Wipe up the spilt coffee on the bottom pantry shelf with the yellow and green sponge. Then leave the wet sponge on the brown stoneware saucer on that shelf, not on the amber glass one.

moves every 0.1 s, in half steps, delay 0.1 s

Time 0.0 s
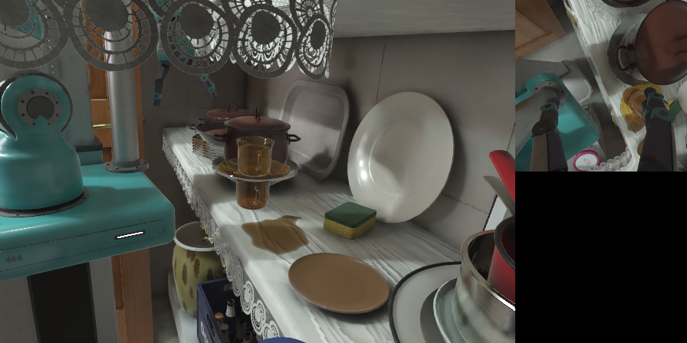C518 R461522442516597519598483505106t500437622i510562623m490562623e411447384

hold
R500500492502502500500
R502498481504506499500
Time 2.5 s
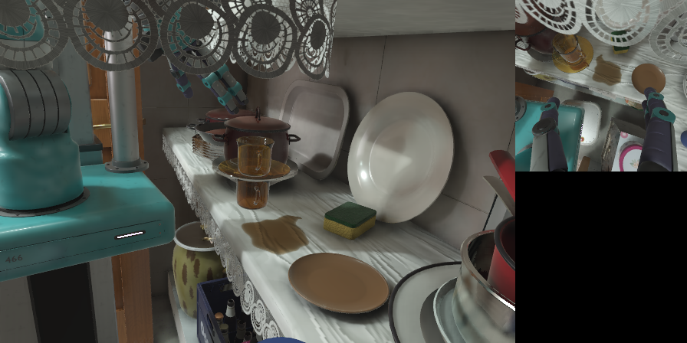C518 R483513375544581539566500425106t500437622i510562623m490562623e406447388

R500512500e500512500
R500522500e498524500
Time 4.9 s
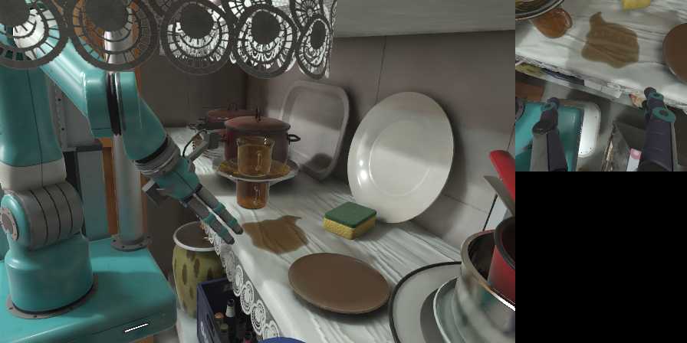C518 R483562375544581539566500425106t500437622i510562623m490562623e407493388

R500512500e498520502
hold
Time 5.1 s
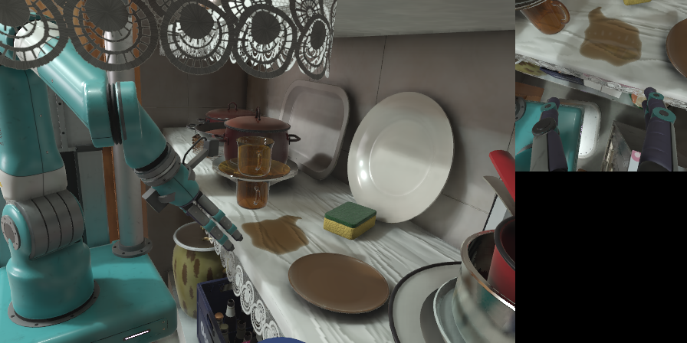C518 R483564375544581539566500425106t500437622i510562623m490562623e406497388

hold
hold
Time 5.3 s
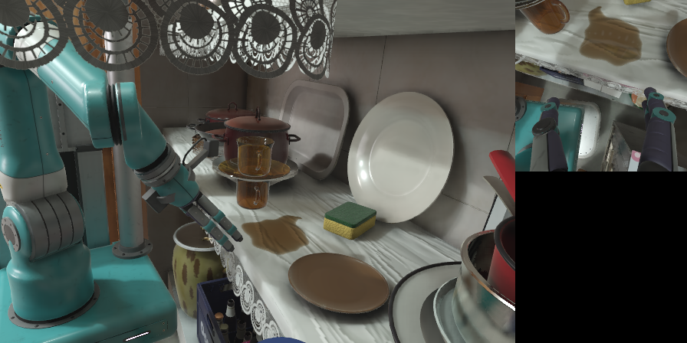C518 R483564375544581539566500425106t500437622i510562623m490562623e406498388

hold
R511498504t500506500i500494500m500494500
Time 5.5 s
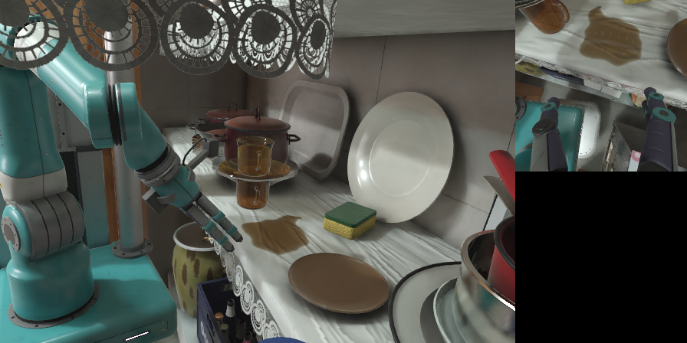C518 R483564375544581539566500425106t500437622i510562623m490562623e406498388

R525496509502498498500t500512500i500488500m500488500
R548494514505496495500t500510500i500493500m500493500
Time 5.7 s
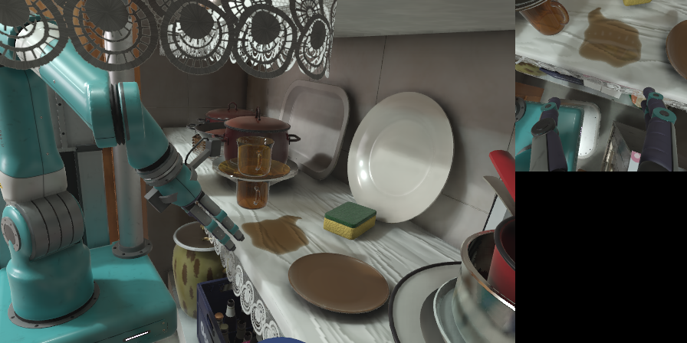C518 R485564376544581539566500425104t500440623i510559624m490559624e407498388

R568490519506494492500t500509502i500494501m500494501
R583490522506494492500t500498499i500499499m500499499
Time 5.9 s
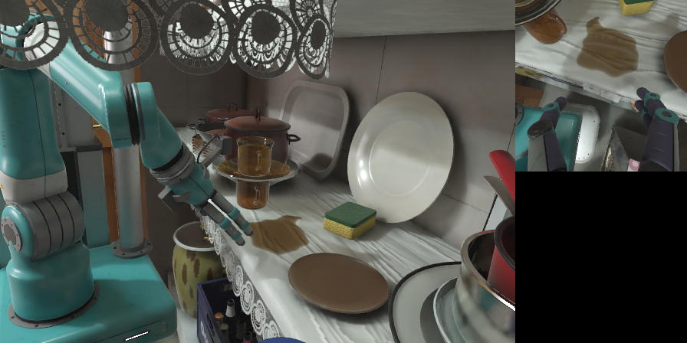C518 R490563377545579541568500426091t500447623i510553624m490553624e409498386

R590490527506494492500t500499499i500497499m500497499
R595492528506494492500t500500498
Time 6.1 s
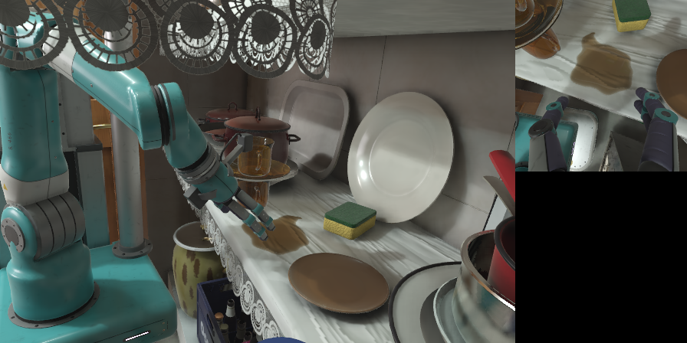C518 R499562380546577544569500428089t500447623i510551624m490551624e415498383

R596494527506494492500t500510501i500493501m500493501
R598496527506494492500t500524501i500482501m500482501
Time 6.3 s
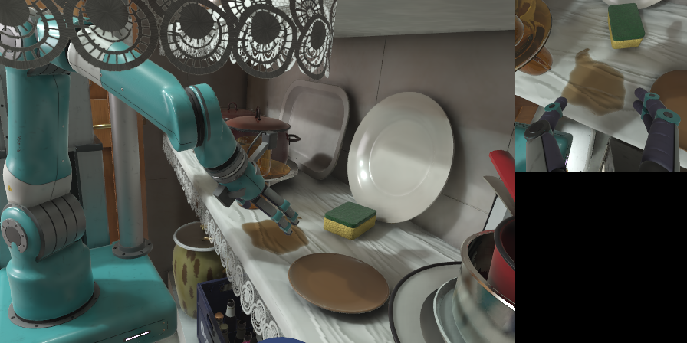C518 R509561383546575547571500430087t500448622i510550623m490550623e422498380

R596496527507494494500t500499500i500501500m500501500
R590498527505494495500
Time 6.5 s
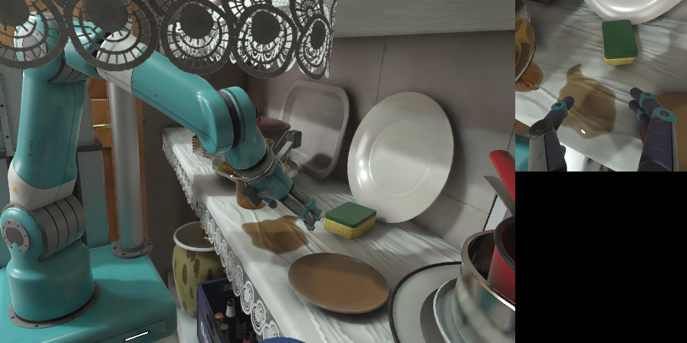C518 R519561386546573550573500431065t500461624i510541624m490541624e431500378

R579500523503496495500
R559500517
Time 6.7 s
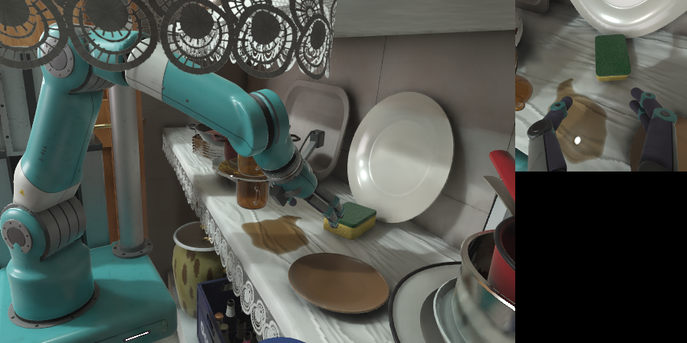C518 R528561389546572552574500433081t500452623i510547624m490547624e439503377

R537498510502498498500
R517498504
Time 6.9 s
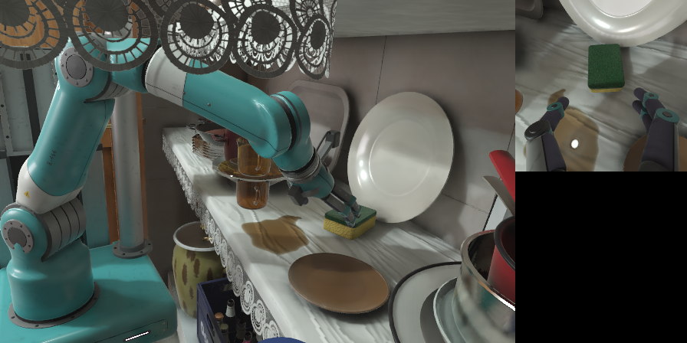C518 R534561390546572552575500434086t500449622i510549623m490549623e444506376

hold
hold
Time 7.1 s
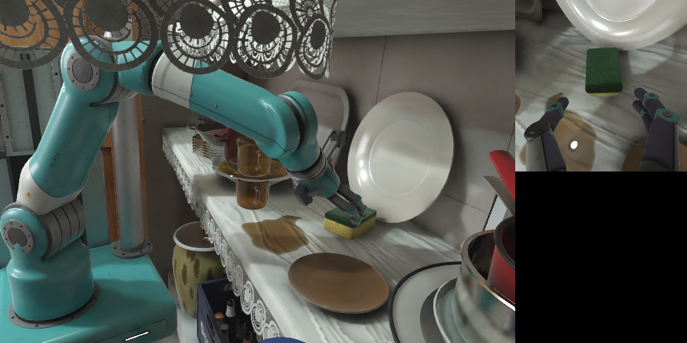C518 R535560391546571553575500434086t500449622i510550623m490550623e446507376

hold
R505502505502500498500
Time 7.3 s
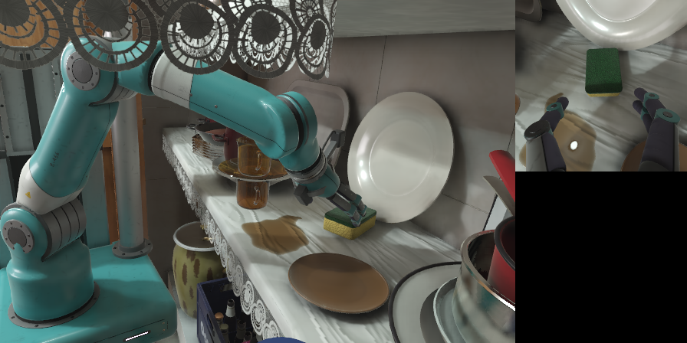C518 R535560391546571553575500434086t500449622i510550623m490550623e446507376

R513506513
R527512527502500498500
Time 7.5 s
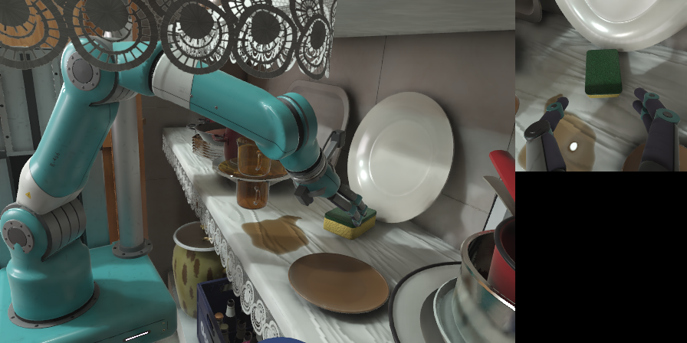C518 R536561391547571553575500434086t500449622i510550623m490550623e446507376

R535518537503502497500
R535522537502502500500
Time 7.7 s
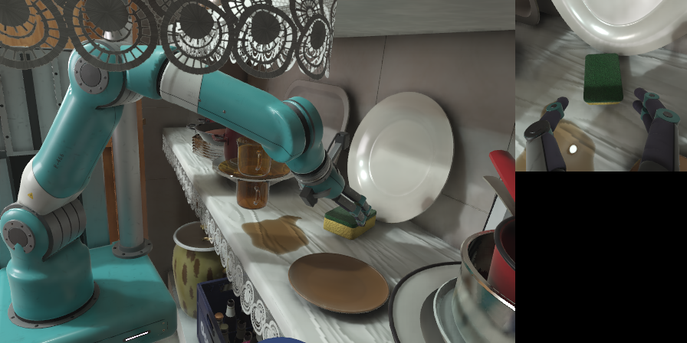C518 R539562395547570554575500434086t500449622i510550623m490550623e448508377

R530524532
R522524524497500503500
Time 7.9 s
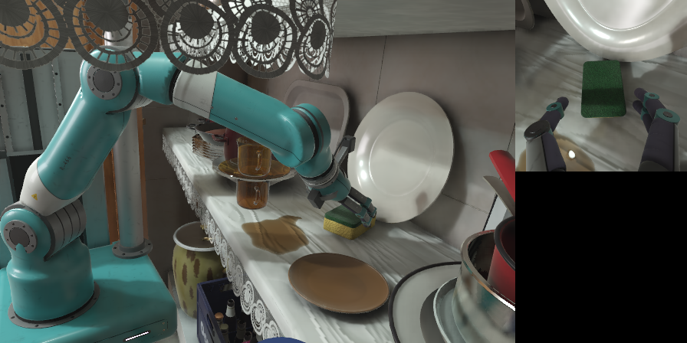C518 R543565398547570554575500434086t500449622i510550623m490550623e452509378

R516522517
R511518514497500503500
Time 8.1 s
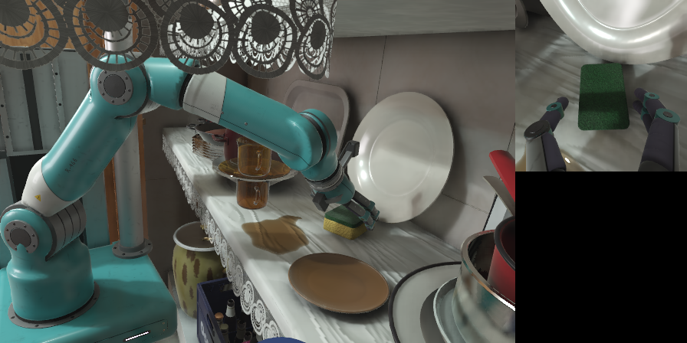C518 R545567401547571553575500434086t500449622i510550623m490550623e454511379

R509514510497500503500
R505508505
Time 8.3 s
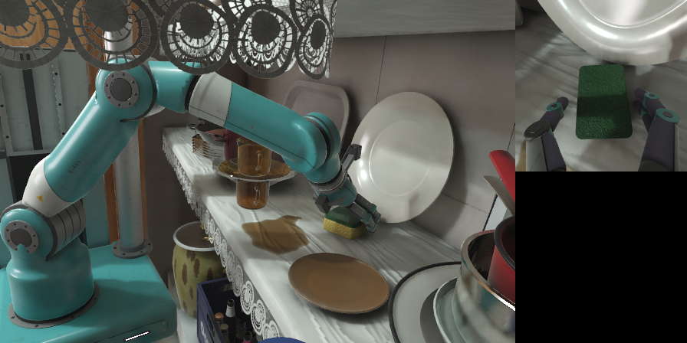C518 R546569402546572552575500434086t500449622i510550623m490550623e456512379

R502502500498500500500
hold
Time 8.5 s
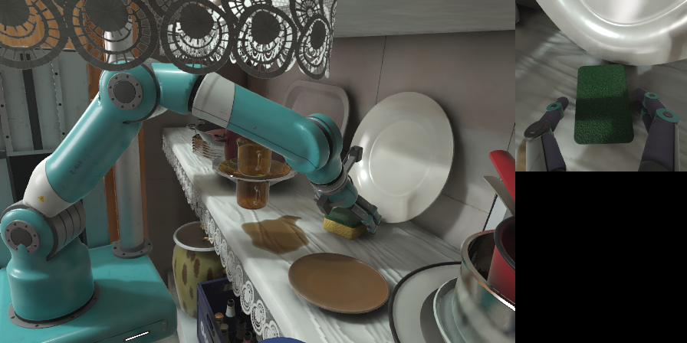C518 R546570402546573552575500434086t500449622i510550623m490550623e457513380

R498500500
hold
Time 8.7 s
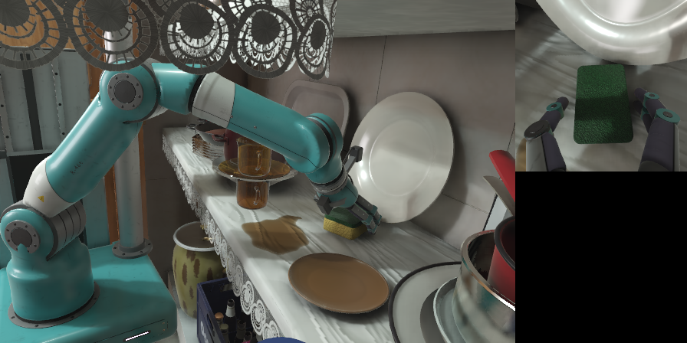C518 R546570402545573551575500434086t500449622i510550623m490550623e457513380

Rt500505500i500496500m500496500
R500498498t500513500i500488500m500488500
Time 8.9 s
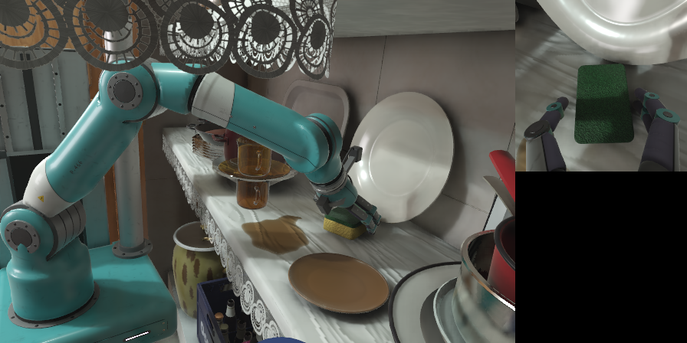C518 R546570402546573551575500434086t500449622i510550623m490550623e457513380

R499496496i500488500m500488500
Ri500488500m500488500
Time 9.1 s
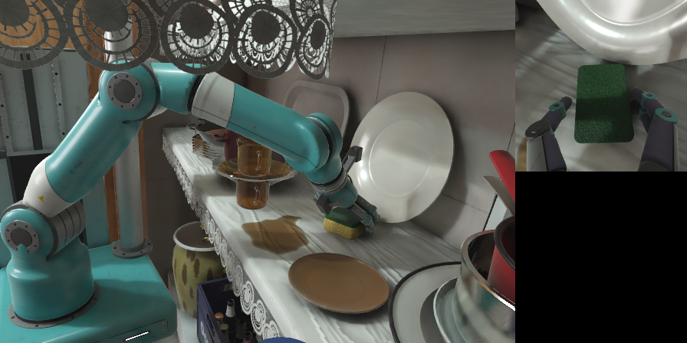C518 R546569402545573551575500434072t500456622i510543623m490543623e457513380

Rt500504500i500489500m500489500
Rt500504500i500495500m500495500
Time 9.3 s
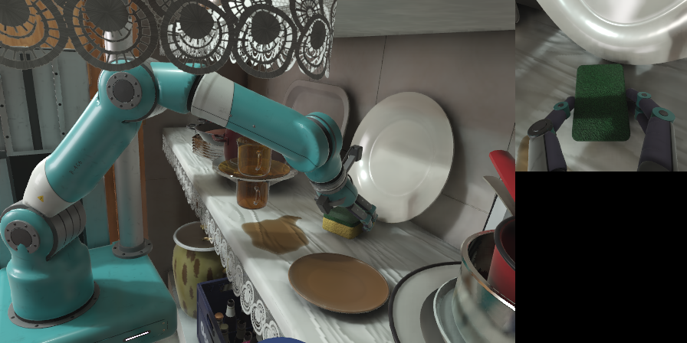C518 R546569402545573551575500434062t500461622i510537623m490537623e457513380

Rt500506500i500495500m500495500
Rt500508500i500496500m500495500
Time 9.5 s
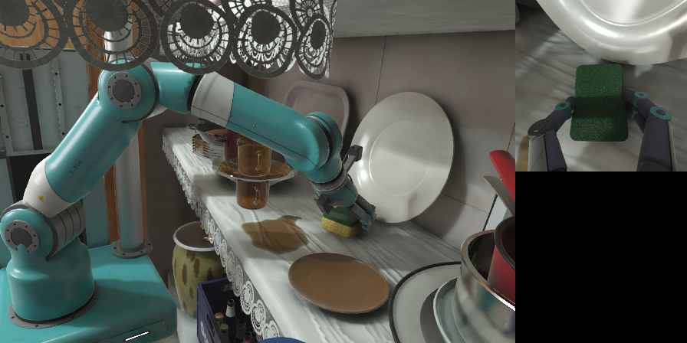C518 R546569402546573551575500434058t500461622i510534623m490534623e457513380

R498498500t500511499i500489499m500488499
R496490499502498498500t500526494i500476495m500476495
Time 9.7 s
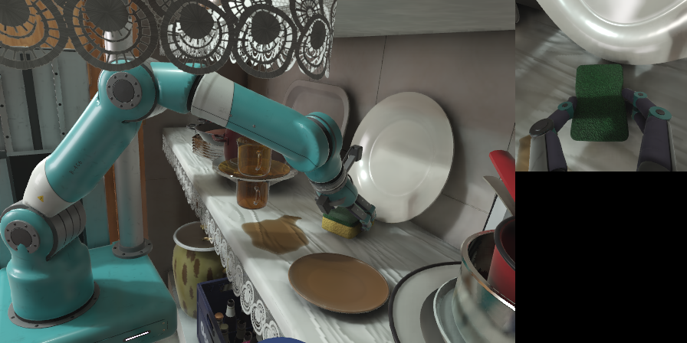C518 R546569402546573551575500434054t500464623i510533623m490533623e457513380

R490482500503494497500t500537486i500467490m500467490
R478478501503486497500t500532488
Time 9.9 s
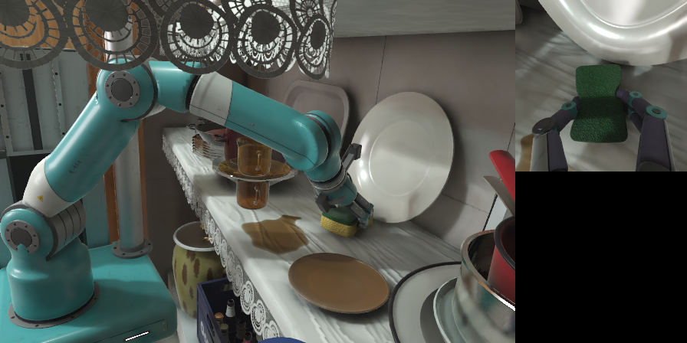C518 R545568402546572552576500434036t500473621i510523622m490524622e456512380

R466480502504480499500t500521492i500481494m500479494
R453486502502474500500t500511497i500489498m500487497
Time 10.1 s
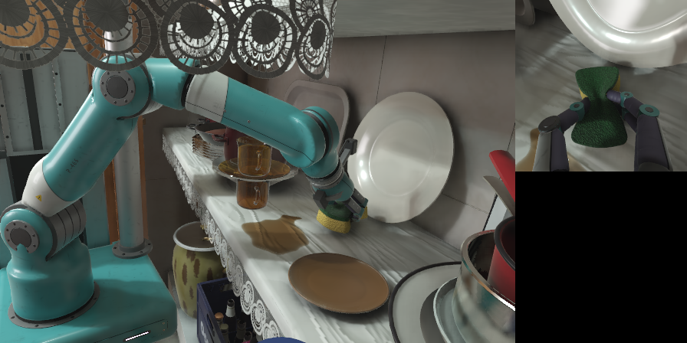C518 R543566402543571555579500439018t500483619i510513620m490516621e455511379

R444494505500470500500t500504500i500495500m500493499
R442500505500468500500t500502500i500497500m500494499
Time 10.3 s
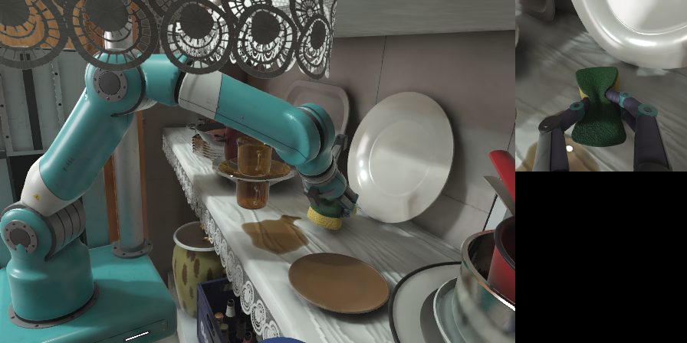C518 R537564403538571560585500447019t500481620i510513621m490516622e453510378

R442502505500468500500t500502500i500497500m500495499
R444502505498468502500t500503500i500498500m500495500
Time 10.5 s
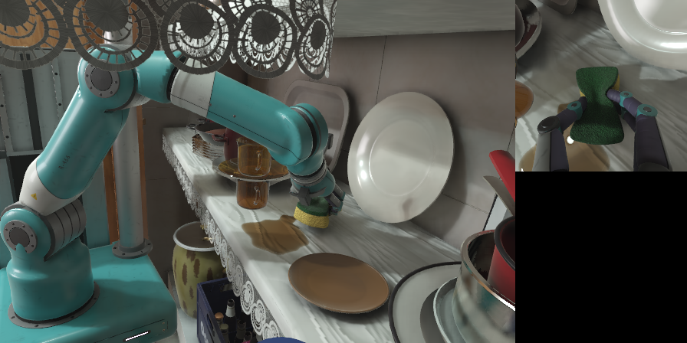C518 R531564403531571564590499457025t500476622i510515622m490518623e451509378

R448504504498470502500t500504500i500498500m500496500
R458512504497476503500t500504499m500496499
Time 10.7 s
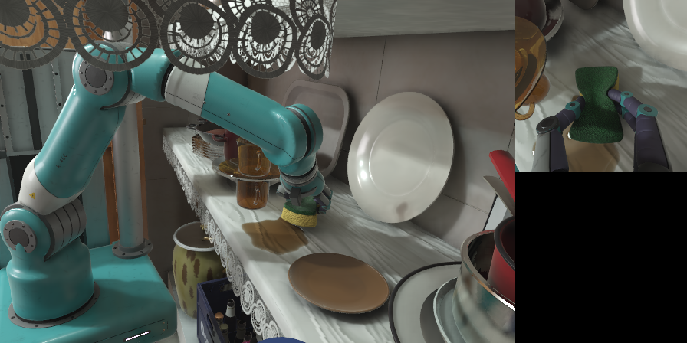C518 R525565404524571566594499467030t500474622i510516623m490519624e449508378

R472522502496482501500i500497499
R484524504t500505499i500497499
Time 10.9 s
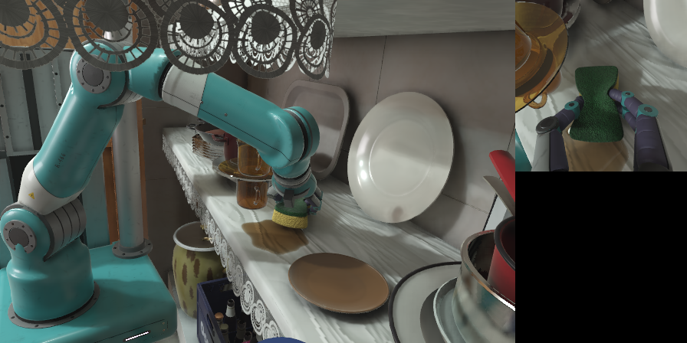C518 R521566404518572567597500474032t500472623i510518624m490520624e448508378

R494522501498496502500t500505499i500497499m500495499
R498512500i500497499
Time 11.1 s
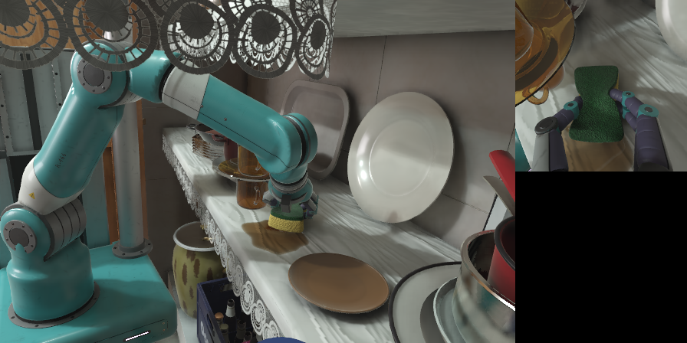C518 R520569404516572567597499477034t500471623i510519624m490521624e449508378

hold
R500504500
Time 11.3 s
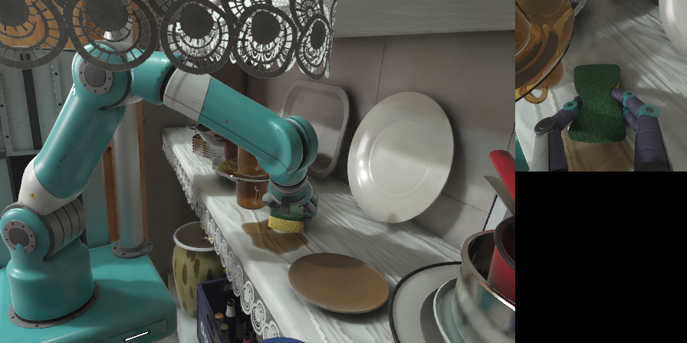C518 R520569404515573567597500478035t500471623i510520624m490521624e449508378

hold
R500504498t500505499
